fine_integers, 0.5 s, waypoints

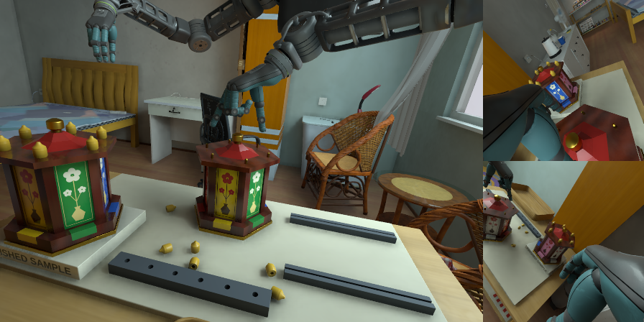R 571 -339 1146, 0 0 -100, 50 87 0, 63, tips 15 8 124, 23 86 125, 6 86 126, -10 40 66. L 396 126 1028, 7 -4 -100, -93 36 -7, 70, tips 15 10 124, 17 -105 124, 6 -44 78, -10 -40 66. Base. Camera 727 579 1143, -57 -75 -34, -81 58 8
57125,-33882,114560,-8093,-30348,-15,6289,1518,800,12408,2337,8561,12546,598,8616,12552,-995,3985,6590,39589,12636,102771,-17486,25660,-1040,6986,1509,1049,12357,1674,-10478,12420,600,-4396,7777,-1019,-4001,6598,0,0,0

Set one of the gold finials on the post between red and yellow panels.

57104,-33880,114547,-8092,-30347,-21,6289,1519,800,12408,2337,8561,12546,598,8616,12552,-995,3985,6590,40808,13003,103852,-17109,26136,-1119,4932,1502,-414,12406,1540,-9194,12523,600,-4396,7477,-1019,-4000,6609,2,-1,0
